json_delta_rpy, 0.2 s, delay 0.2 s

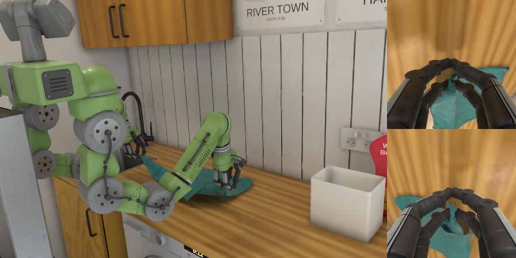R 517 -263 1041, 29 9 -95, -96 2 -29, 0, tips 18 -4 147, 18 6 148, -18 10 147, -18 -6 148. L 520 261 1042, 29 -9 -95, 96 1 29, 0, tips 18 3 147, 18 -6 149, -18 -6 148, -18 9 147. Base. Camera -373 -984 1567, 69 68 -27, 69 -72 -8

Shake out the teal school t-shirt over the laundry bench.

{"right": {"position": {"x": -1.4, "y": 0.2, "z": -0.5}, "rotation": {"roll": 0.2, "pitch": 0.3, "yaw": 0.3}}, "left": {"position": {"x": -0.4, "y": -0.8, "z": -0.7}, "rotation": {"roll": 0.2, "pitch": 0.4, "yaw": 0.3}}}
